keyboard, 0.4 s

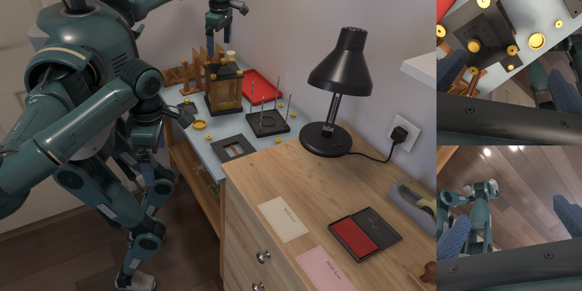R -142 522 533, 0 100 -1, -5 -1 -100, 110. L 3 520 1110, -1 100 -1, -47 -1 -88, 110. Base. Camera 1597, 0 67 75, 100 0 0

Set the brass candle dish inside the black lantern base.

L> a19 f22 s18 e1 x42
